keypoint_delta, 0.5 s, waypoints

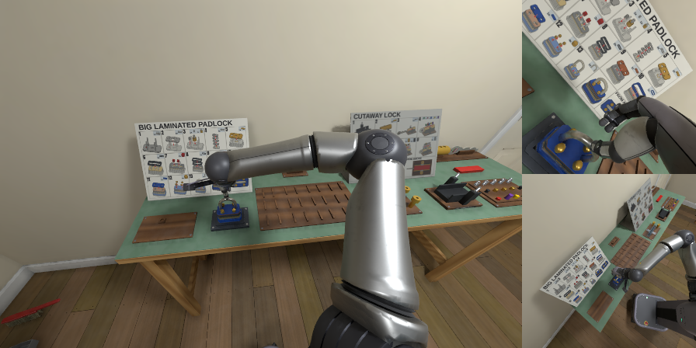R -112 417 406, 0 100 0, -11 0 99, 21, tips 12 22 105, 20 55 106, 5 56 105, -8 34 55. Base. Head -32 40. Camera 543, 0 64 77, 100 0 0

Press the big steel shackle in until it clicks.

R501514501499500504501500495t502502499i500500499m500500500r500500500 B500500500 E501500
